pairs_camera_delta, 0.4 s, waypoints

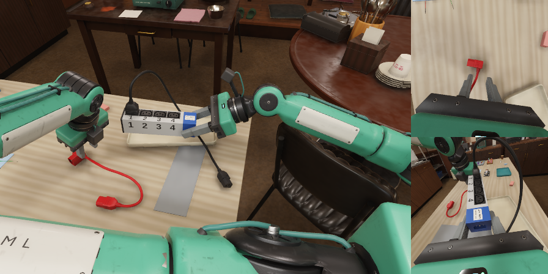R -46 -28 652, -92 28 28, -1 -72 70, 45. L -310 29 671, -28 55 79, 49 -62 61, 32. Camera 552, 0 -70 -71

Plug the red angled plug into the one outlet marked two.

R: position x=+0 y=-1 z=-1 rotation rx=+0.0 ry=-0.4 rz=+0.3 grip=-10 | L: position x=-8 y=+10 z=+10 rotation rx=-1.3 ry=+1.0 rz=+0.0 grip=-3
